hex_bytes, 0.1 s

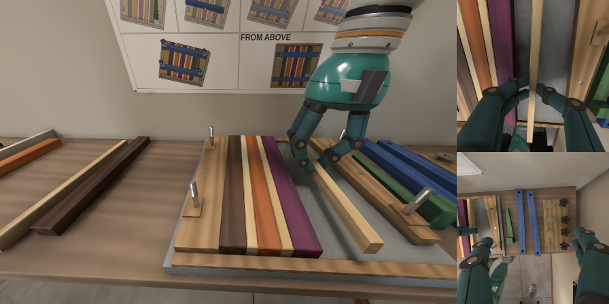R 399 -43 181, 1 97 26, 100 0 -5, 126, tips 0 -75 146, 12 74 147, -12 74 147. L 141 148 199, -4 100 -3, 100 4 -5, 5, tips 0 11 145, 12 -11 147, -12 -11 146. Base. Head 9 33. Camera 211, 0 55 84, 100 0 0

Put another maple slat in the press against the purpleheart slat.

8008008008008008000008008008008008008008008008007FB803810800800800FFF80080C8098008017F380080F7FC800800800800800
